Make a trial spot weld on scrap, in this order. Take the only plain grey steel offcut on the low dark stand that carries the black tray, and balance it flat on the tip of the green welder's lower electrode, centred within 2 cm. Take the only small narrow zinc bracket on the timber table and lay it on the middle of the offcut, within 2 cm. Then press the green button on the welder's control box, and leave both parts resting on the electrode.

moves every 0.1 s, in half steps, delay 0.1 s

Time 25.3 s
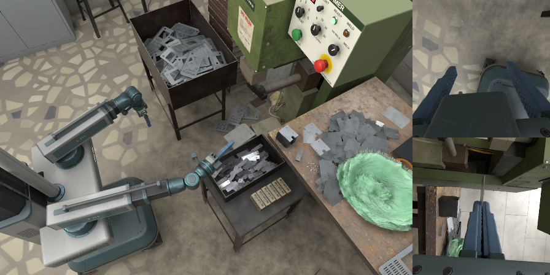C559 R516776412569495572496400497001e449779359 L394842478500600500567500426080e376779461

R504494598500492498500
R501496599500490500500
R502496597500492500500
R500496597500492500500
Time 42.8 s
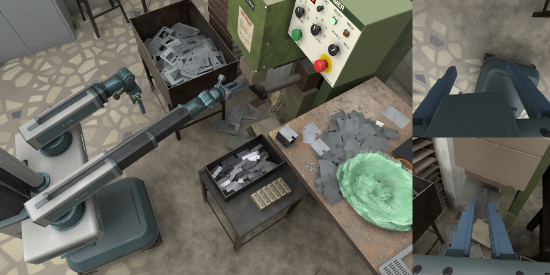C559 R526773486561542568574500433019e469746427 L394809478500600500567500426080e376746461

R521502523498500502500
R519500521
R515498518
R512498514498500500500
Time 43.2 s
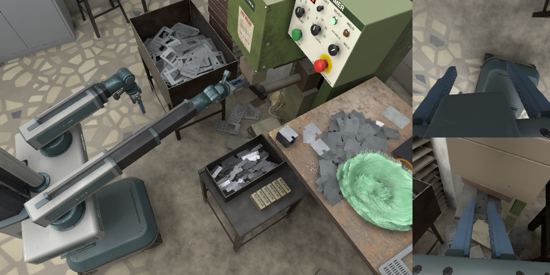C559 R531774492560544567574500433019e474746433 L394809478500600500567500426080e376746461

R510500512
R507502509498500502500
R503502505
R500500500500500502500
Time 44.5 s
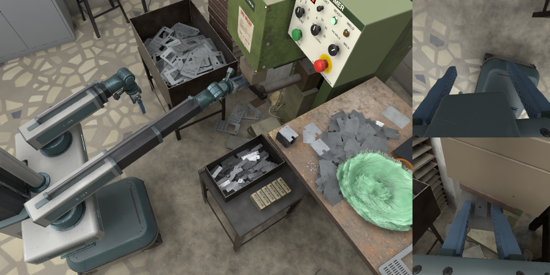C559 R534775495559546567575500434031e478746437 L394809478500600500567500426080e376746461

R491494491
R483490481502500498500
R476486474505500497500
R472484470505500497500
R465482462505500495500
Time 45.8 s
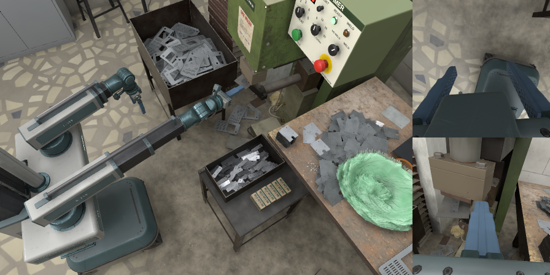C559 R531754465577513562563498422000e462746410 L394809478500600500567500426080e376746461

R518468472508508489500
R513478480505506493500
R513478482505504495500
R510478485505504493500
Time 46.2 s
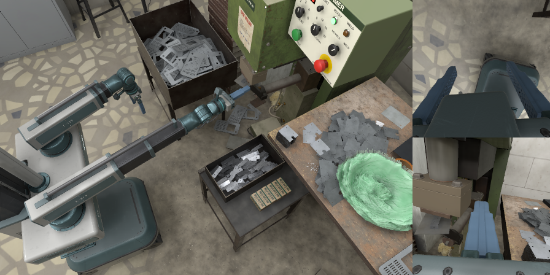C559 R535749460581504558558498419000e463746408 L394809478500600500567500426080e376746461

R510478485505504493500
R511480481505506495500
R513478480505506493500
R527462466508512487500
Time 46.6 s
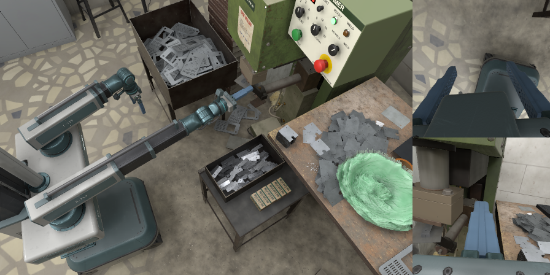C559 R537745457583498555555498417000e465746407 L394809478500600500567500426080e376746461

R544444450513518480500
R548442449515518480500
R541450458513514482500
R529462468508510487500
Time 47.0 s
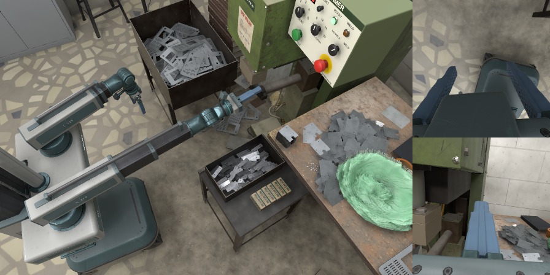C559 R546736448587483545546499411000e470746405 L394809478500600500567500426080e376746461

R517474478505508491500
R508484489
hold
hold
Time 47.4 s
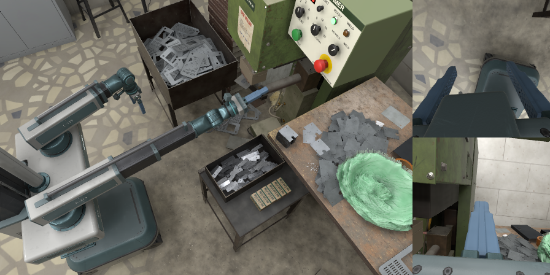C559 R551731443588475539541500409000e474746405 L394809478500600500567500426080e376746461

hold
hold
R498496500
R498496502
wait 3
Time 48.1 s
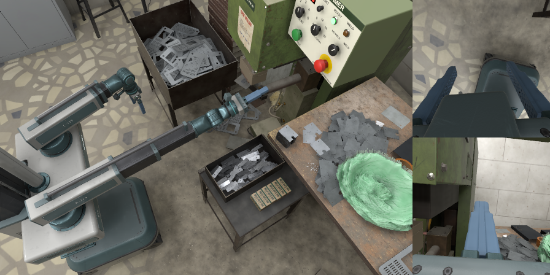C559 R551731444588474539541500409000e474746405 L394809478500600500567500426080e376746461

R498494498 L500496498
R498488498e500492500 L500490498e502492500
R498478498e500482500 L498480500e500482500
R498468500e500472500 L498470500e500472500
R498460500e500464500 L498462500e500464500
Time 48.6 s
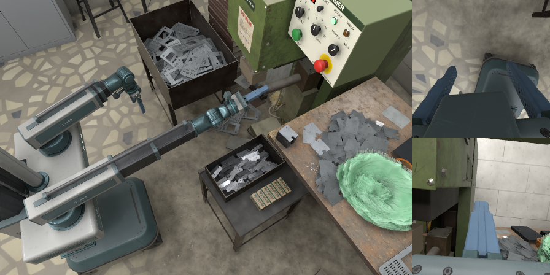C559 R551728444588474539541500409000e474744405 L394806478500600500567500426080e376744461

R498452500e500460500 L498454498e500460500
R498446498e502456500 L498446498e500456500
R498438498e502456500 L500438498e502456500
R498444498e502456500 L500442500e502456500
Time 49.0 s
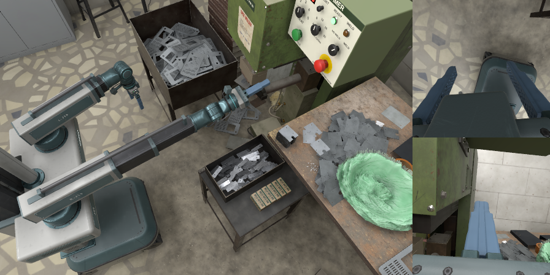C559 R551718444588473539541500409000e474736405 L394797478500600500567500426080e376736461

R498446498e502456500 L498440500e502456502
R498444498e502456500 L498438500e500456500
R498446498e502456500 L498440498e500456500
R498448500e500456500 L498440498e502456500
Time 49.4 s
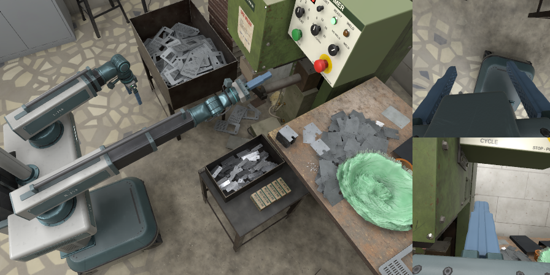C559 R551707444588472539541500409000e474725405 L394787478500600500567500426080e376725461

R498448500e500456500 L498440500e502456500
R498448500e500456500 L498440500e502456500
R498448498e500456500 L500442500e502456500
R498448498e500456500 L500442498e502456500
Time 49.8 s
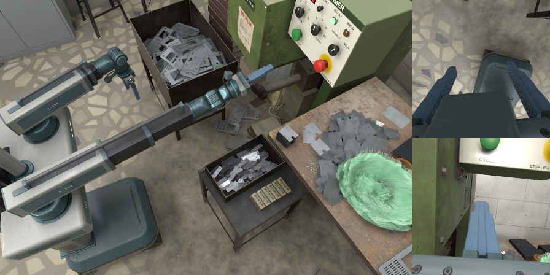C559 R551696444588473539541500409000e474713405 L394776478500600500567500426080e376713461

R498446498e500456500 L498440498e500456500
R498446498e500456500 L498440498e500456500
R498446498e500456500 L498440500e500456500
R498446498e500456500 L498440500e502456500
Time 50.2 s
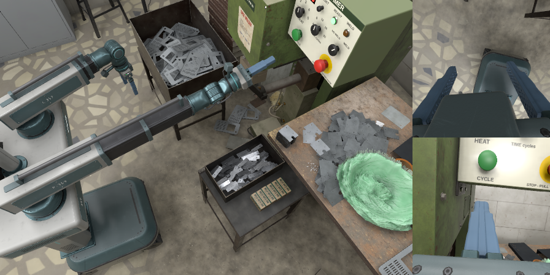C559 R551686444588473539541500409000e474703405 L394766478500600500567500426080e376703461

R498448498e500456500 L498440498e500456500
R496448499e500456500 L498440498e502456500
R496448499e500456500 L498442498e502456500
R498448498e500456500 L498442500e502456500
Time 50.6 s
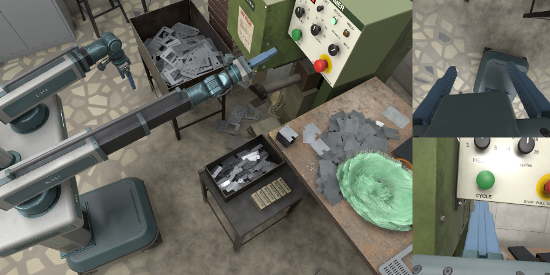C559 R551676444588473539541500409000e474693405 L394756478500600500567500426080e376693461

R498452498e500456500 L498446500e502456502
R498458498e500456500 L498452500e502456500
R498468500500500502500e500466500 L498464498e502466500
R498480498e500482500 L498480498e502482500
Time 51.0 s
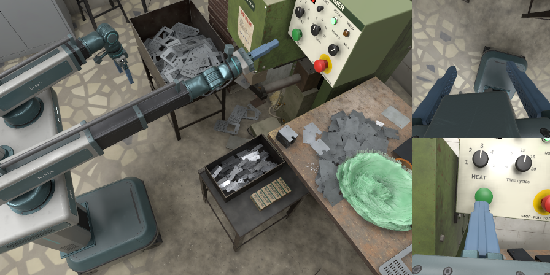C559 R551668444588474539541500409000e474684405 L394747478500600500567500426080e376684461

hold
hold
hold
hold
R510494501
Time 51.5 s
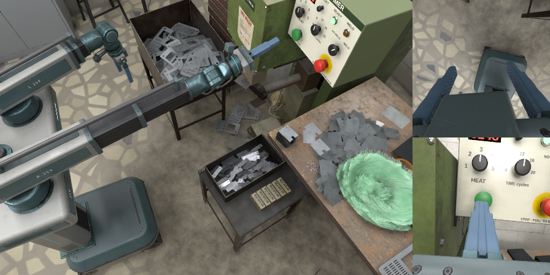C559 R551668444588474539541500409000e474683405 L394746478500600500567500426080e376683461

R523494506
R531494507500498498500
R531494507
R527494506
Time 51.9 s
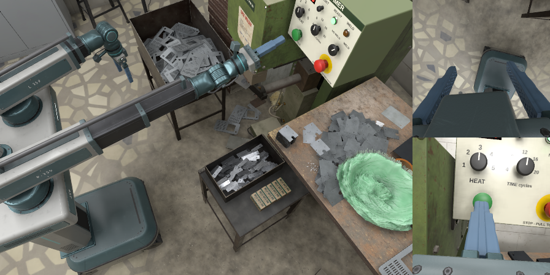C559 R556667445588473540541500409000e479683406 L394746478500600500567500426080e376683461

R521494505
R519494505
R518496505
R518496505
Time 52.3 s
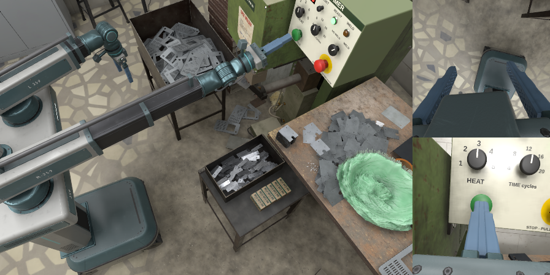C559 R562667447588473540541500409000e484683408 L394746478500600500567500426080e375683461

R516496504
R512496504
R508496503
hold
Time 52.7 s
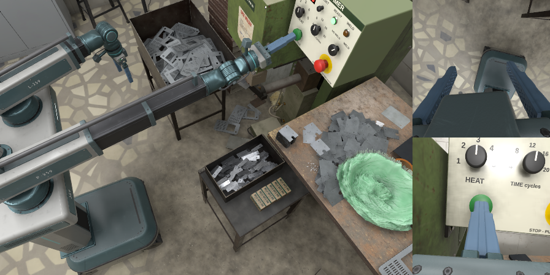C559 R565667448588473540541500409000e488683409 L394746478500600500567500426080e375683461

R502496500
hold
hold
R490496497
R475496490500500500540
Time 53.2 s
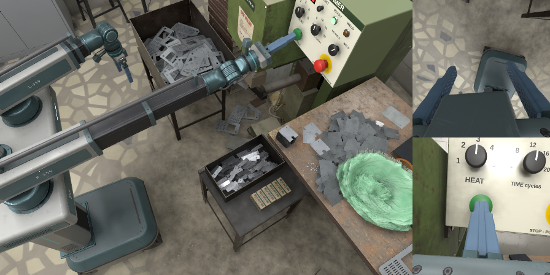C559 R565667448588473540541500409000e488683410 L394746478500600500567500426080e376683461

R460496484500502500540
R449496478500502500540
R439494475500500500540
R437496474502500500540
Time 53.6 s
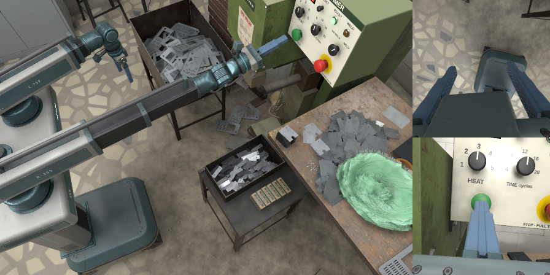C559 R554667444588473539541500409000e478683405 L394746478500600500567500426080e376683461

R445496478500500500540
R454496481500500500540
R468496487500500500540
R479496491500500500540
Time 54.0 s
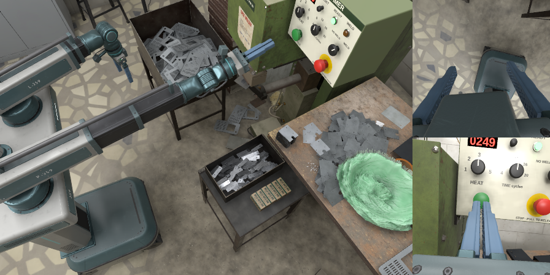C559 R545667440588473539541500409010e469683402 L394746478500600500567500426080e376683461

R489496494500500500540
R494496497500500500528
hold
hold
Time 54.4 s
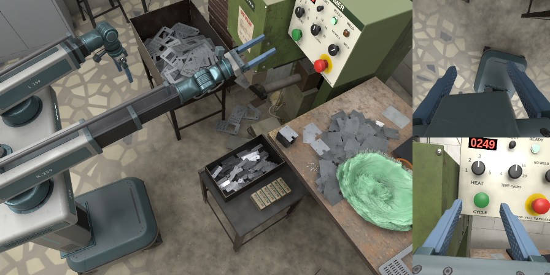C559 R543667440588473539541500409060e467683401 L394746478500600500567500426080e376683461

R498496498
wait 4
R497496495
hold
hold
hold
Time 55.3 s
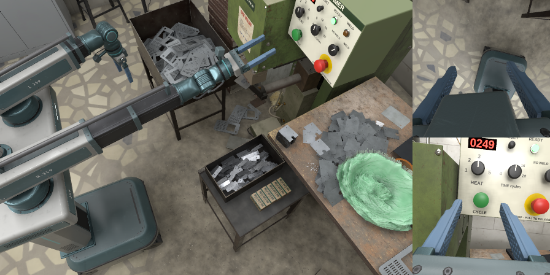C559 R543667439588473539541500409060e467683401 L394746478500600500567500426080e376683461

hold
hold
hold
hold
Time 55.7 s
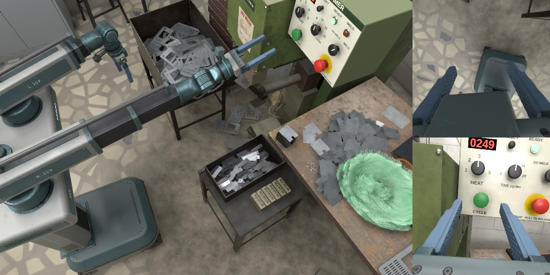C559 R543667439588473539541500409060e467683401 L394746478500600500567500426080e376683461

hold
hold
hold
hold
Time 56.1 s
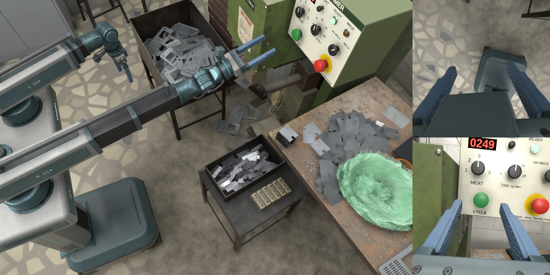C559 R543667439588473539541500409060e467683401 L394746478500600500567500426080e376683461

done
